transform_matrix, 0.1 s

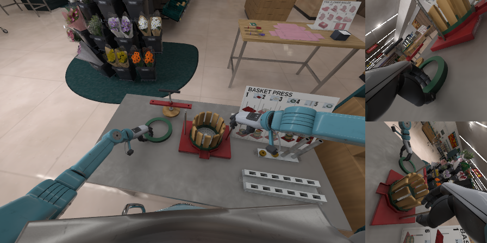R 415 -259 229, 22 -13 -97, 72 70 6, 29, tips 15 25 125, 24 69 126, 6 69 126. L 520 176 19, 17 -16 -97, -72 66 -23, 21, tips 15 -27 124, 24 -62 126, 7 -64 125. Base. Head -3 53. Camera 112 -4 695, 60 -3 -80, -5 -100 0
right matrix: -0.665 0.715 0.216 0.415 0.705 0.696 -0.134 -0.259 -0.246 0.063 -0.967 0.229; gripper: 0.029; thumb: 0.015 0.025 0.125; index: 0.024 0.069 0.126; middle: 0.006 0.069 0.126
left matrix: -0.674 -0.719 0.170 0.520 -0.739 0.655 -0.158 0.176 0.002 -0.232 -0.973 0.019; gripper: 0.021; thumb: 0.015 -0.027 0.124; index: 0.024 -0.062 0.126; middle: 0.007 -0.064 0.125
base: 0.000 0.000 0.000
head: -0.051 0.923

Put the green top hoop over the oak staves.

right matrix: -0.643 0.740 0.196 0.394 0.733 0.669 -0.125 -0.306 -0.223 0.063 -0.973 0.239; gripper: 0.031; thumb: 0.015 0.024 0.125; index: 0.024 0.070 0.126; middle: 0.006 0.070 0.126
left matrix: -0.674 -0.719 0.170 0.519 -0.739 0.656 -0.157 0.176 0.002 -0.231 -0.973 0.025; gripper: 0.005; thumb: 0.016 -0.035 0.122; index: 0.024 -0.060 0.125; middle: 0.007 -0.060 0.124
